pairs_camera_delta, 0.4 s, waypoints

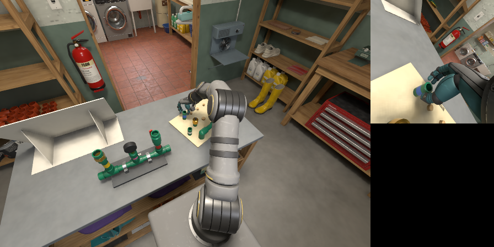R -5 -67 886, 0 66 75, -80 -45 40, 33, tips 13 17 104, 20 62 105, 6 62 105. Base. Camera 1512, 0 -66 -75

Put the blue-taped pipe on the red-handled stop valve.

position x=+0 y=+9 z=+10 rotation rx=+0.5 ry=-0.4 rz=+0.3 grip=-14 thumb thumb_x=+0 thumb_y=+7 thumb_z=+0 index index_x=+0 index_y=-8 index_z=+0 middle middle_x=+0 middle_y=-9 middle_z=+0 | base forward=+0 left=+0 turn_left=-0.1
